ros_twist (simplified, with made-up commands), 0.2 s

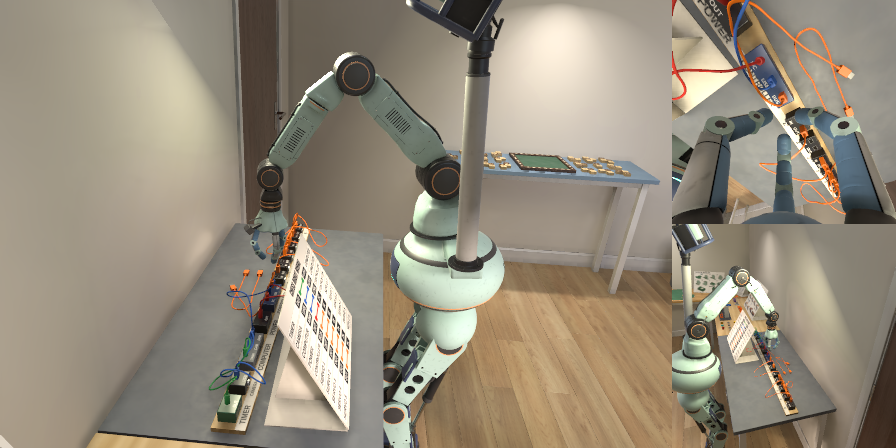R 461 87 148, 0 1 -100, 50 -87 0, 30, tips 0 -23 147, 20 12 147, -20 12 147. Base. Camera 188 1374 843, 6 -91 -41, -100 -8 4

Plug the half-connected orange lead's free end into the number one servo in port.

twist: {linear: {x: 0.004, y: -0.001, z: 0.012}, angular: {x: 0.00, y: 0.00, z: 0.00}}
gripper: {position: 0.030}
thumb: {thumb_x: 0.000, thumb_y: 0.000, thumb_z: 0.000}
index: {index_x: 0.000, index_y: 0.000, index_z: 0.000}
middle: {middle_x: 0.000, middle_y: 0.000, middle_z: 0.000}
cmd_vel: {linear: {x: 0.000, y: 0.000}, angular: {z: 0.00}}
